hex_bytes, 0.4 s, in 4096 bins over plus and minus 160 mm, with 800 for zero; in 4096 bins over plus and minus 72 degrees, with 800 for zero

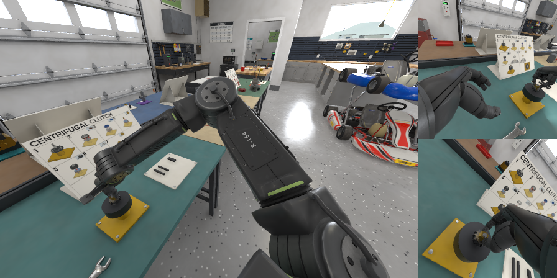R -322 415 287, 0 100 0, -88 0 47, 2, tips 6 29 103, 15 50 105, 6 38 53, -8 36 47, -18 35 43. L -422 338 44, 41 67 62, 83 0 -55, 46, tips 13 -10 105, 20 -68 105, 5 -69 106, -8 -33 55, -18 -33 50. Base. Camera 540, 0 54 84, 100 0 0

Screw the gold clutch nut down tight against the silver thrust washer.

7F47F68008027F6985FFF81E80E7F28008008008008008008008008008008008008047FD8048008008006E78008008008008008008008008008008008008008008008017FF7FE
